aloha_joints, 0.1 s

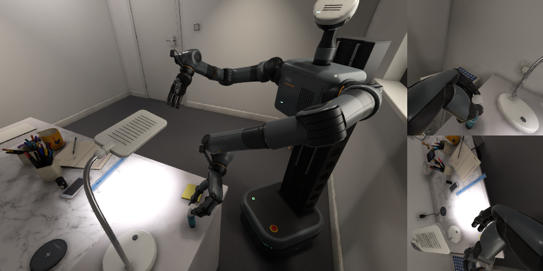R joints 42 60 -15 95 -96 72 -57, 631 -152 341, 38 90 -21, 38 -36 -85, 50, tips 16 13 124, 27 79 125, 6 80 124, -16 80 121. L joints 89 42 -106 87 -140 90 9, 660 212 102, 80 11 -59, 10 -99 -6, 17, tips 17 -30 123, 25 -64 125, 6 -62 125, -14 -43 56. Torso joints 575. Camera 747 589 647, -26 -79 -56, -95 33 -2
[1.550, 0.740, -1.843, 1.512, -2.445, 1.579, 0.156, 0.17, 0.017, -0.030, 0.123, 0.025, -0.064, 0.125, 0.006, -0.062, 0.125, -0.014, -0.043, 0.056, 0.726, 1.050, -0.256, 1.654, -1.667, 1.263, -0.987, 0.52, 0.016, 0.013, 0.124, 0.027, 0.079, 0.125, 0.006, 0.080, 0.124, -0.016, 0.080, 0.121, 0.575]

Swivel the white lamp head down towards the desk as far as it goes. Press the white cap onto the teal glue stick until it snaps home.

[1.561, 0.759, -1.808, 1.460, -2.330, 1.535, -0.013, 0.02, 0.021, -0.058, 0.112, 0.024, -0.048, 0.120, 0.006, -0.047, 0.118, -0.013, -0.042, 0.057, 0.727, 1.050, -0.256, 1.653, -1.667, 1.263, -0.987, 0.52, 0.016, 0.014, 0.124, 0.026, 0.080, 0.125, 0.006, 0.079, 0.124, -0.016, 0.081, 0.121, 0.575]
